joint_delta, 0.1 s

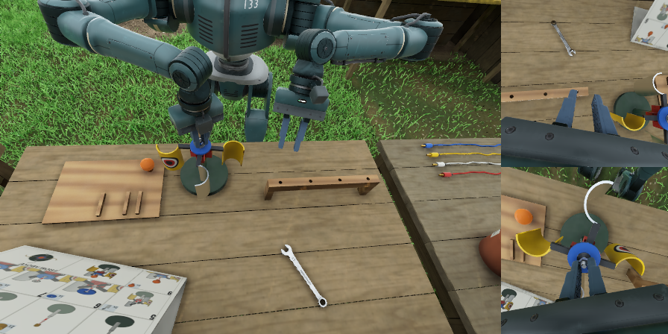R joints 102 17 -93 88 -78 91 -146, 459 -21 982, -1 0 -100, -61 79 0, 12. L joints 112 55 -97 121 -100 79 62, 477 197 1036, 50 -4 -87, -9 -100 0, 26. Torso joints 348. Base. Camera 833 96 1462, -55 3 -84, -9 99 10

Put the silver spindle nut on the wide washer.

R496501497502495497500488 L500499500499500500500500
